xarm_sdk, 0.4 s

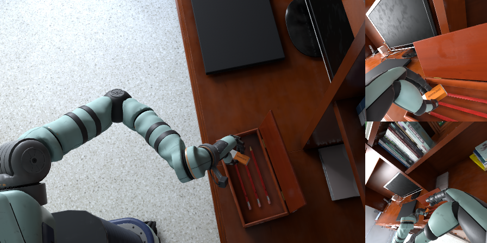R 428 -115 377, -18 98 -9, 92 13 -37, 81, tips 13 -10 103, 18 89 104, 3 90 105. L 586 217 80, 34 -19 -92, -61 -79 -6, 19, tips 14 -24 104, 17 -55 105, 4 -56 105. Camera 511 -66 1229, -5 34 -94, 98 -16 -11
right.set_servo_cartesian([427.7, -115.3, 376.9, -104.1, -67.6, 23.3])
right.set_gripper_position(850)
right.move_thumb(12.6, -10.3, 103.3)
right.move_index(17.8, 89.0, 104.3)
right.move_middle(3.4, 89.6, 105.3)
left.set_servo_cartesian([585.7, 216.7, 79.8, -176.6, -22.7, -38.9])
left.set_gripper_position(197)
left.move_thumb(13.5, -24.2, 104.4)
left.move_index(17.1, -54.7, 104.9)
left.move_middle(3.7, -56.1, 104.9)

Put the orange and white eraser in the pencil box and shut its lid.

right.set_servo_cartesian([427.6, -115.5, 377.2, -104.2, -67.7, 23.3])
left.set_servo_cartesian([587.8, 215.7, 62.4, -176.4, -21.0, -38.9])
left.set_gripper_position(37)
left.move_thumb(13.5, -31.2, 102.4)
left.move_index(16.9, -49.7, 103.4)
left.move_middle(3.7, -54.7, 104.1)
